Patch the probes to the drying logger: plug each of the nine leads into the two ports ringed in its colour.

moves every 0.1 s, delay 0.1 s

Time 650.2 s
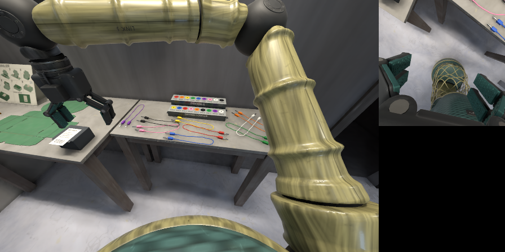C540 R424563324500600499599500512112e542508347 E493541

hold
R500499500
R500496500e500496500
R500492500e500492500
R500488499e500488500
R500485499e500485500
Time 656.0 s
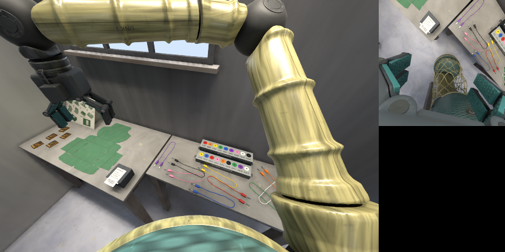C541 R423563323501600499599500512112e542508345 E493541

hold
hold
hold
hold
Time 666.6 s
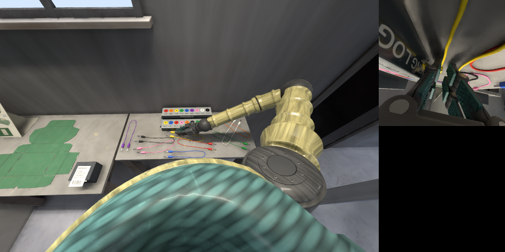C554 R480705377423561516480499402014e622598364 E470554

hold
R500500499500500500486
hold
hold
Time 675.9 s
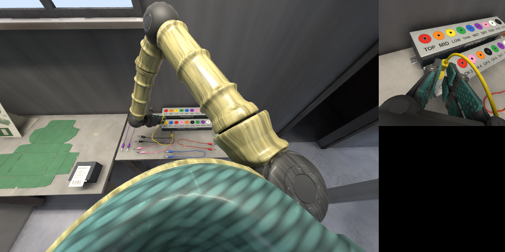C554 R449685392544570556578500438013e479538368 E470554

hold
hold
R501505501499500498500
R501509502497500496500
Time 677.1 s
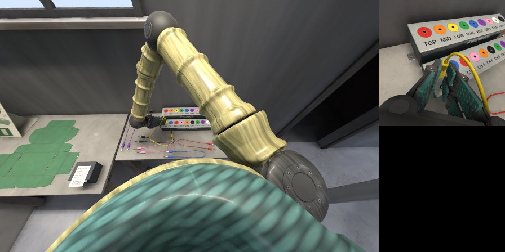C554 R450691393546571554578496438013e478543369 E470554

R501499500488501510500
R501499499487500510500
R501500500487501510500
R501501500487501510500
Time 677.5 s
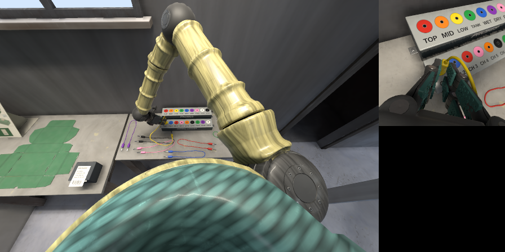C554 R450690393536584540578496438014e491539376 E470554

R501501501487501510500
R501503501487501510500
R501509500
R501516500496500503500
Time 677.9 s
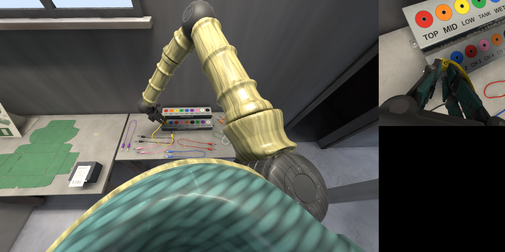C554 R449689393524594525578496438014e507539382 E470554

R501521500
R502520501
R502514501
R502511501
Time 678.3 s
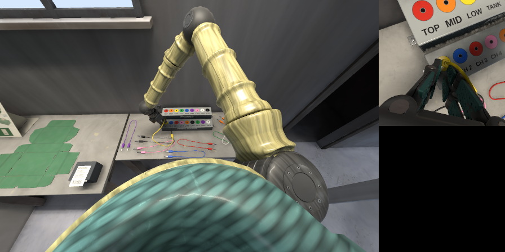C554 R449694393524594524578496438014e508543383 E470554

hold
hold
hold
hold
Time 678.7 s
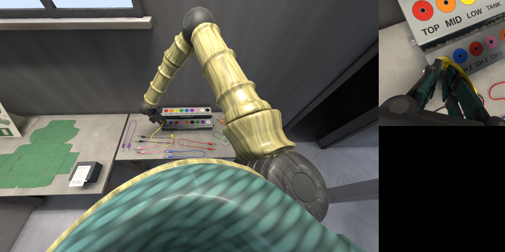C554 R449694393524594524578496438013e507543383 E470554

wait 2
R502506501
R502501501498500501510
R502500501
hold
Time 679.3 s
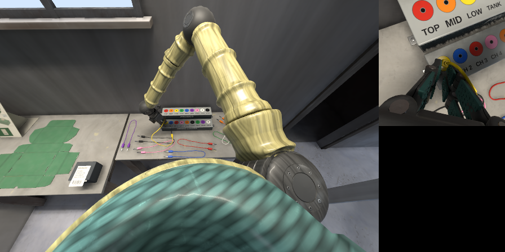C554 R450694393524594524578496438017e508543383 E470554

hold
R499499498
R493497491
R488493485
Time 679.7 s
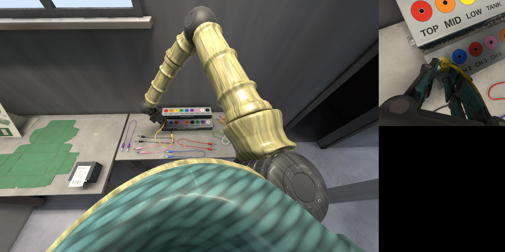C554 R450694393523595523578496438023e509543383 E470554

R489485486
R492477490
R494474493
R496475494
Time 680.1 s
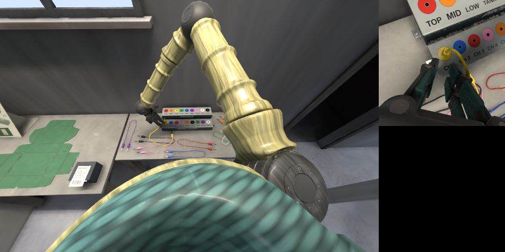C554 R446688388523595523578496438023e507538381 E470554

R498478491497503504500
R500482486495506509540
R504487482494508513540
R508490478493508515540
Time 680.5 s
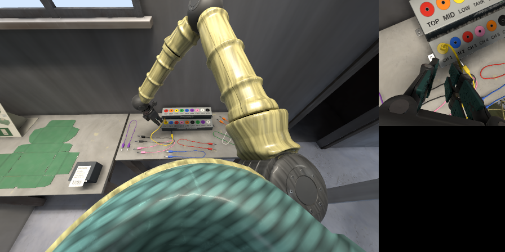C554 R445678384518597519576499435029e514532381 E470554

R509493476492508516528
R509495475492509516500
R510498475492509515500
R510499475492509516500
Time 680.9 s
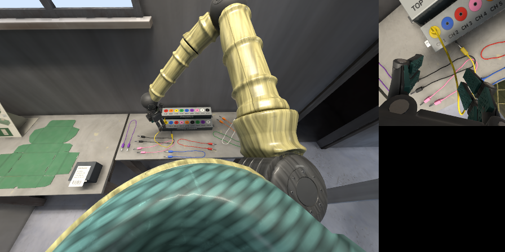C554 R448675373497600508566508425080e533531384 E470554

R511501475492509516500e550518506
R512502475492509516500e553523506
R512503476493508516500e553529504
R512503476493508516500e556535502
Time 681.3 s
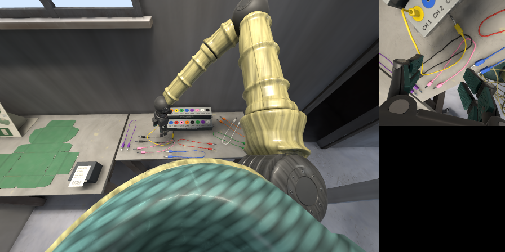C554 R452675363474597499552513416080e554538386 E470554

R512505476492509515500e560545500
R512505476492509516500
R513507477493508516500
R513508478493508515500
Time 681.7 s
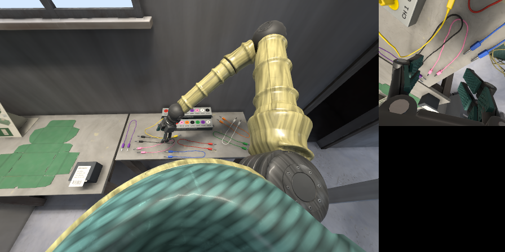C554 R457677352452588494537514408080e579556386 E470554

R512509478493508515500
R511509479493508515500e548548479
R511509481494508514500e540540479
R509509484495506512500e532536480
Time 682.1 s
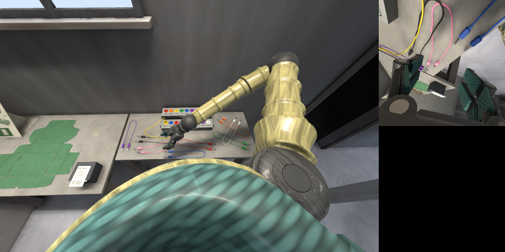C554 R463680343433574492523511403080e602579379 E470554

R508510485495506511500e530536479
R507508488495505510500e527531479
R507508490496504508500e524529479
R506509491497504507500e521525482
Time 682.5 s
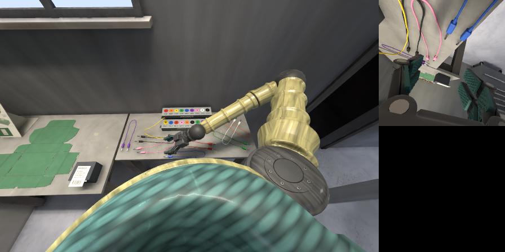C554 R466683336422562494512506401080e614593370 E470554

R505508491497504508500e519525481
R505509491497504508500e518525480
R505511492497504507500
R504511493497503506500
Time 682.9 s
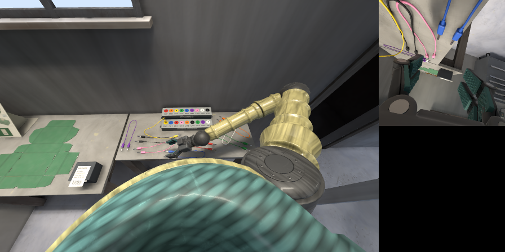C554 R469687333415553496506502400080e622603362 E470554

R503509496498502504500e510517486
Re504507494
hold
hold
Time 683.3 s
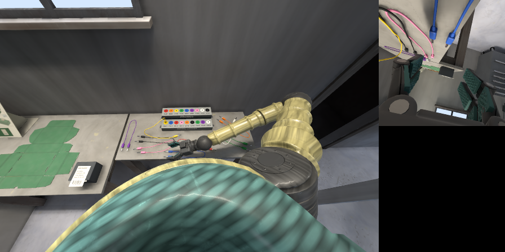C554 R470691331412547497503500400080e626611356 E470554

R500501501500501500460
R499507509500501500460
R497515518500500500460
R496524521500500500462
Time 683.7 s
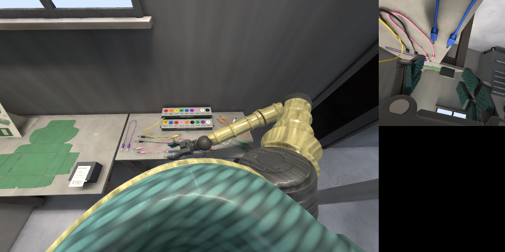C554 R470692332412547498502500400064e626611356 E470554

R497529519
R499525511
R500518504
R500511500
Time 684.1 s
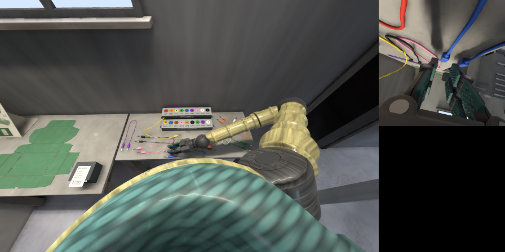C554 R469703340412547498502499400026e625618355 E470554

R499505500
R499502499
hold
hold
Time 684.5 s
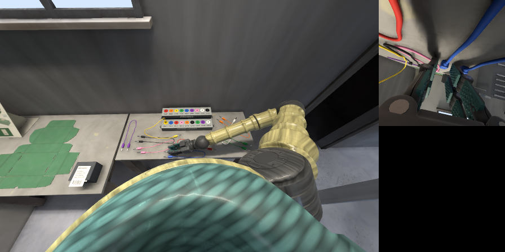C554 R469705340412547498502500400026e624620354 E470554

R499502499500500500490
R499502499500500500490
R499502500501500499490
R499502500501500499483
hold
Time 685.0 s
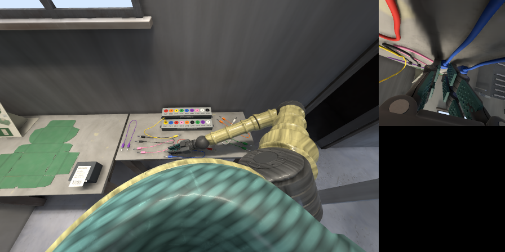C554 R469705340412547498502500400015e624620354 E470554

hold
R499497501
R497489501502499498500
R495481501503498496500e490475520
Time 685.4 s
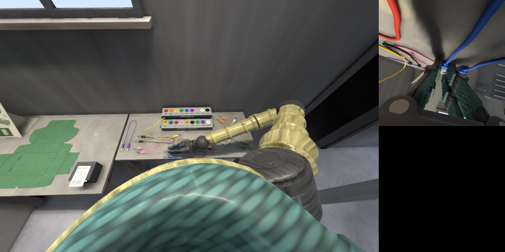C554 R469705340412547498502500400013e624620354 E470554

R493481501503497495500e487473522
R492485500503496495500e483475522
R491488501504496495500e481476522
R491490501504496494500e480476522
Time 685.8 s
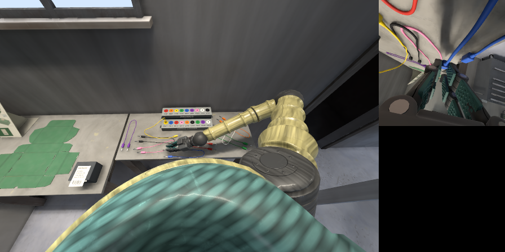C554 R466698341415552497506505400013e619610363 E470554

R491490502504496494500e479477520
R487489502505495493500e473475523
R482489503506494491500e464474526
R478490504506493490500e458473527
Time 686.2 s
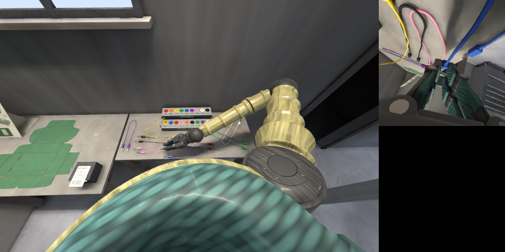C554 R462693342420560496513511401013e609600372 E470554

R473491506508492489500e450471528
R470492507509492487500e440464530
R469492507509492487500
R471493510510491487500
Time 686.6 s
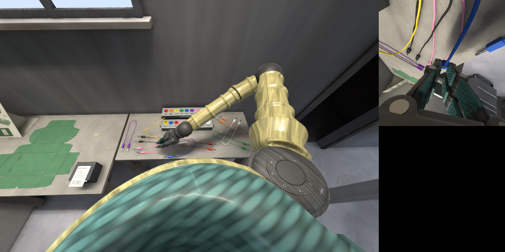C554 R451690344432573495527518405013e588587384 E470554

R475492515510491486500
R481490518509491486500
R489488521509491487500
R498488523510491487500
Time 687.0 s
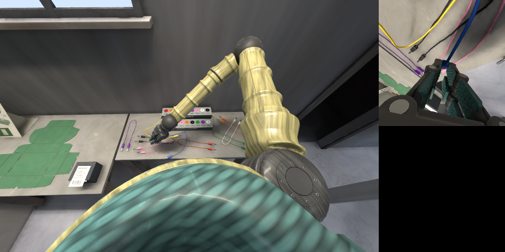C554 R441686350448585497544524413013e558563391 E470554

R505488523510491487500
R509489522510492486500e453441483
R512490521510492486500e454446479
R514491520509491487500
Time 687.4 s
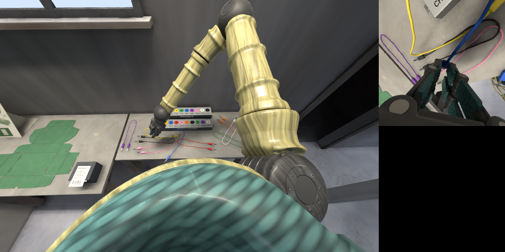C554 R442681361464593505560527424013e537536386 E470554

R514492519509491487500
R515492520510491487500
R515494521510491486500
R515495521510491486500
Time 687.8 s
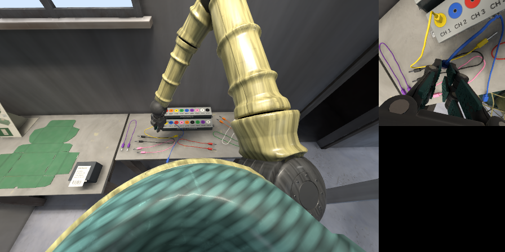C554 R449677370481597515574524437013e519517376 E470554

R514497521509492487500
R514499521509492487500
R515502523510491487500
R513505524510491487500
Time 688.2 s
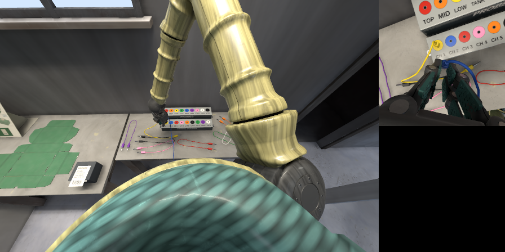C554 R456675380498596527585516450013e503508366 E470554

R511511522510491487500
R510516520509491487500
R507519513507493490500
R503519506505495493500
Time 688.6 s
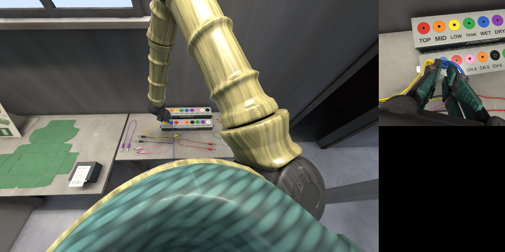C554 R461679390511591541593505464013e489511361 E470554

R501512501
hold
hold
R500501499
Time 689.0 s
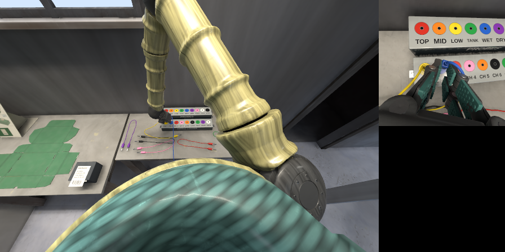C554 R462684392515588545595500468013e484516361 E470554

hold
hold
hold
hold
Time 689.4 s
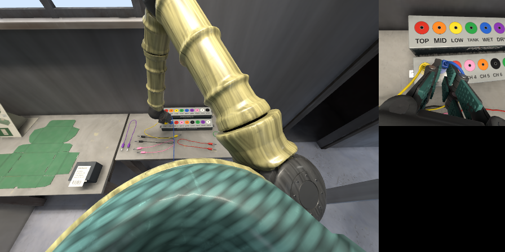C554 R462684392515588545595500468013e484516361 E470554

hold
hold
hold
hold
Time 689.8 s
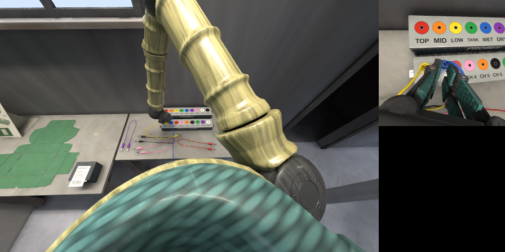C554 R462684392515588545595500468013e483516361 E470554

hold
hold
hold
hold
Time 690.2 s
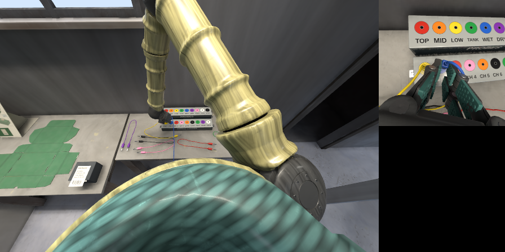C554 R462684392515588545595500468013e483517361 E470554

hold
hold
hold
hold
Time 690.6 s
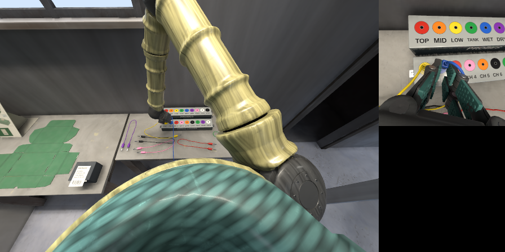C554 R462684392515588545595500468013e483517361 E470554

hold
hold
R501505500
R501511501500500499500
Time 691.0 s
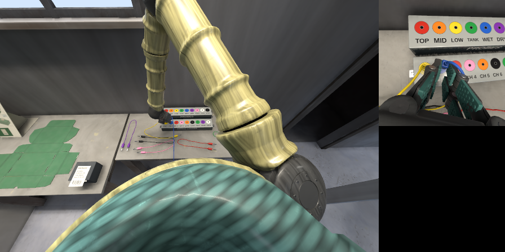C554 R462684392515588545595500468013e483517361 E470554

R500514501
R499512501
R500507499
hold
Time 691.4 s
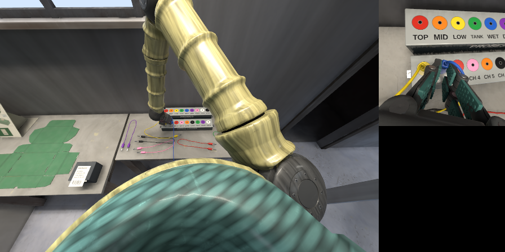C554 R462690392516588545595499468013e482521363 E470554

hold
hold
hold
hold
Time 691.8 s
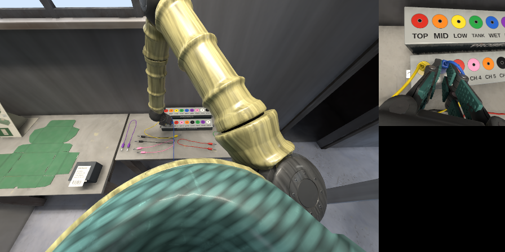C554 R462690392515588545595500468013e482522363 E470554

hold
R501499500493500502500
R501500500487500504500e524493511
R501501500484500505500
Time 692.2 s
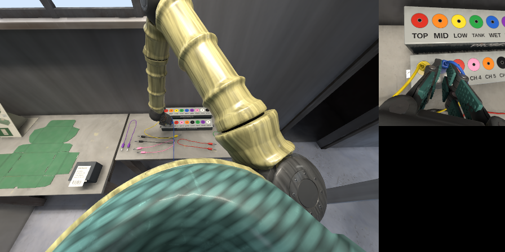C554 R462690393515589542595499468013e484521364 E470554

R501502499484500505500
R500508499489500504500
R500516499
R500519499498500500500
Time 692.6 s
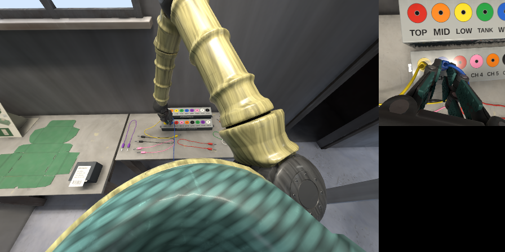C554 R462691393508597524595500468014e493520369 E470554

R500520499
R501515499
hold
hold
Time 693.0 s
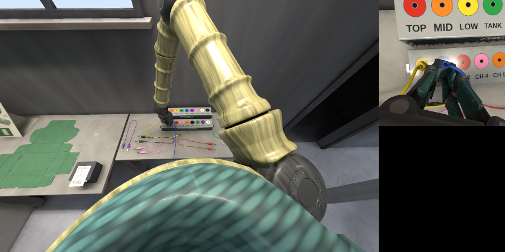C554 R462695393509596525595500468013e491524370 E470554

hold
hold
hold
hold
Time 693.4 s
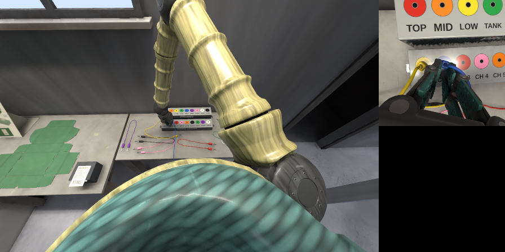C554 R462695393509596525595500468013e491524370 E470554

hold
hold
hold
hold
